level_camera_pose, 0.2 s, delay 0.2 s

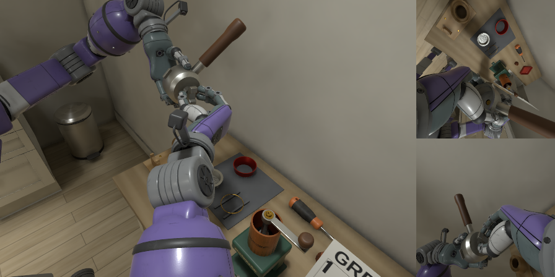R -31 279 439, -45 0 89, 88 17 45, 23, tips 15 28 124, 24 66 125, 6 66 125, -10 40 66. L -51 277 486, 47 0 -88, 8 -100 5, 64, tips 19 -11 124, 21 -89 125, 3 -91 126, -13 -84 122. Base. Camera 646, 0 66 75, 100 1 0
R492570360455500589588517545023t500500500i500500500m500500500r500500500 L487569372547500412508400505064t500500500i500500500m500500500r500500500 B500500500

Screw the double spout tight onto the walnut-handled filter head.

R492570360454500589587518545014t500504500i500496500m500494500 L487569372546499411508400505049t498451484i499531496m502518498r502507499
